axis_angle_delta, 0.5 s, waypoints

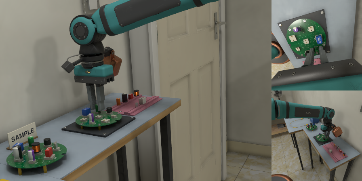R 715 37 44, 0 0 -100, 100 -10 0, 18. Camera 151 875 342, 44 -86 -25, -89 -44 -7

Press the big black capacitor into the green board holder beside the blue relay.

position: -0.1 -2.5 3.6; rotation: -0.18 0.98 0.03 0.1; gripper: 2.5
